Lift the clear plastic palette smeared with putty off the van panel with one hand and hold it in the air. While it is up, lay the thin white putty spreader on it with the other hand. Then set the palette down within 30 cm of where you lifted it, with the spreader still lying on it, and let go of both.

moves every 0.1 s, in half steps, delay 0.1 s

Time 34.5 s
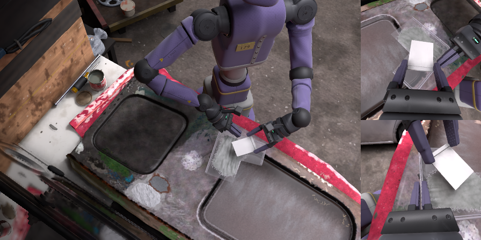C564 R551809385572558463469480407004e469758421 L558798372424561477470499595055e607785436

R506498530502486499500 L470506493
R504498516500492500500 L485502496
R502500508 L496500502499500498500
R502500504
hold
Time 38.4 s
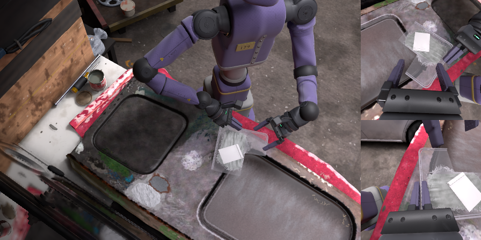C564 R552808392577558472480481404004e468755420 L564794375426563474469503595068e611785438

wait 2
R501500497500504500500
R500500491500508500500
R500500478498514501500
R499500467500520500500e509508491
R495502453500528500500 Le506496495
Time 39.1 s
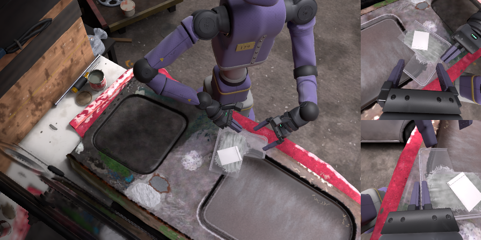C564 R552808389575558468474481405004e468756420 L564794375426563475470503595068e611785438

R492502444500534500500
R492502439500538500500
R491502437498538501500
R491502437498538501500
R492504439500538500500
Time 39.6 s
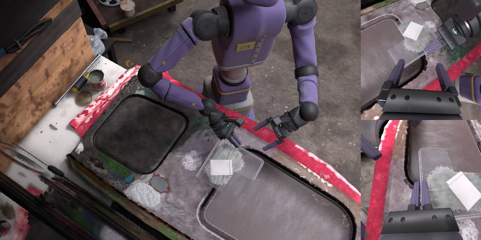C564 R550810373562558447447482417004e472761418 L564794375426562475470503595068e611785438

R492504439500540500500e532530489
R490502440498540501500e536530487
R489502441498538501500e539526483
R490502440500538500500e542522481
R490502440500538500500e547520479
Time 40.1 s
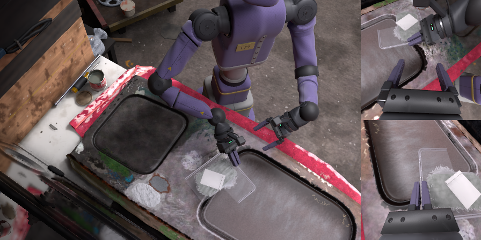C564 R547811356539559429421482442004e480768415 L564794375426563474470503595068e611785438

R489502441500538500500e551518477
R489502441500538500500e556516477
R490502445500538500500
R489504452499538503500
R490506458499536503500
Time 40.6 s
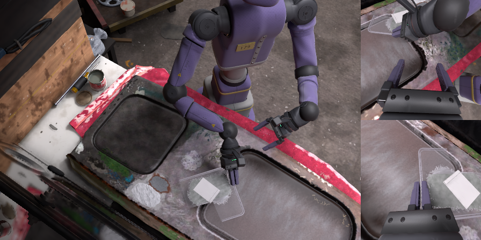C564 R544813339512559420405483473004e493773409 L564794374426563474469503595068e611785438

R496518469500524500500
R498528479500512500500
R497530490
R498526501
R500522504
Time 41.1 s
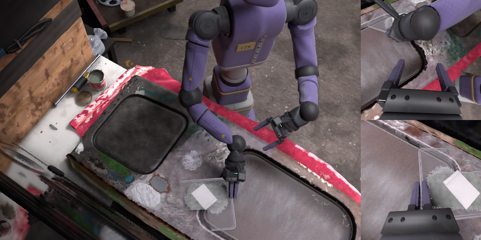C564 R542819330496559419402483492004e505775407 L564794375426562474470503595068e611785438

R500518504
R500510504
hold
hold
hold
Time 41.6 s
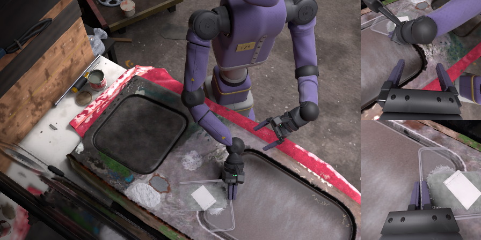C564 R542823330496559419402482492004e507776407 L564794375426562475470503595068e611785438

hold
hold
R498496501
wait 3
R500496504500500500514
hold
hold
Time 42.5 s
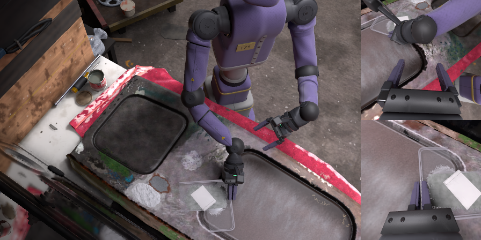C564 R542823330496559420402483492004e507776407 L564794375426562475470503595068e611785438

hold
hold
hold
R500486504
R499464507
R497446517500500500522 L499498503
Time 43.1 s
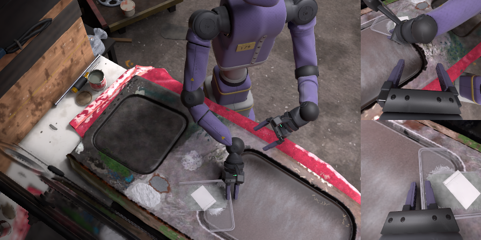C564 R542822330496559420402483492018e506775407 L564794375426562475470503595068e611785438

R496436538
R494434552500500500540
R494440556500500500538
R495454549500500500532
R497468535
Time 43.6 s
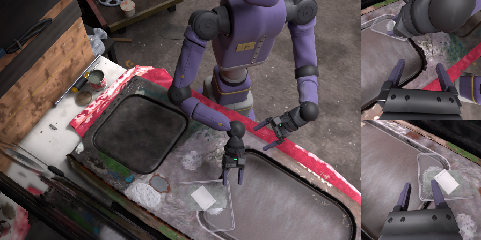C564 R541807339497559420402483491043e495772409 L564794375426562475470503595068e611785438

R499482521
R498492510
hold
hold
R502498504
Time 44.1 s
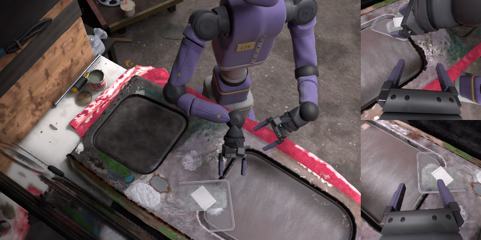C564 R540801345497559420402483491068e492772409 L564794374426562475470503595068e611785438

hold
hold
hold
hold
hold
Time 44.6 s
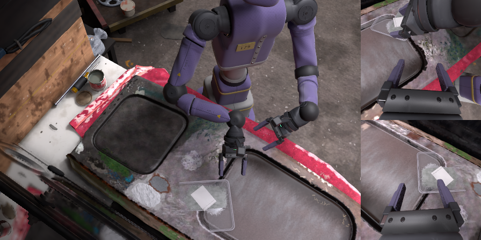C564 R540801345497559420402483491068e492772409 L564794375426562475470503595068e611785438

hold
hold
hold
hold
hold
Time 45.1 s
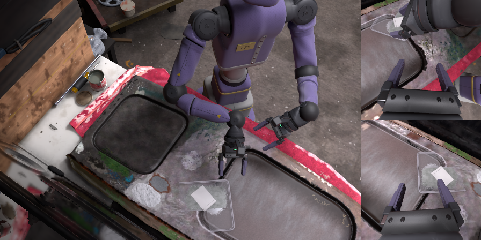C564 R540801345497559420402483491068e492772409 L564794375426562475470503595068e611785438

done
